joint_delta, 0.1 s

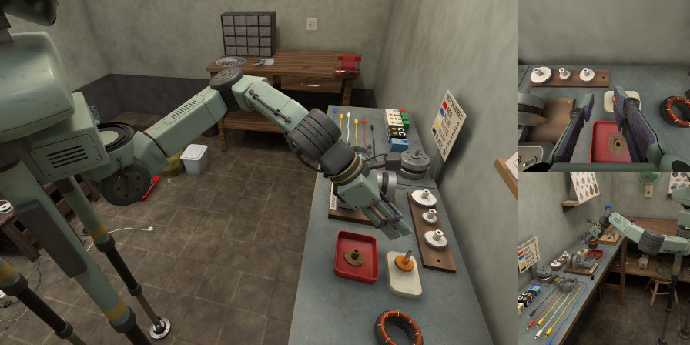R joints -14 107 79 112 -73 -67 122, 654 -437 109, 47 -52 -71, -75 -67 0, 33. Torso joints 570. Base. Camera 243 -603 524, 41 67 -62, 84 -54 -4

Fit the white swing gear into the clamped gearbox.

R534497517396482526574500 B500500500
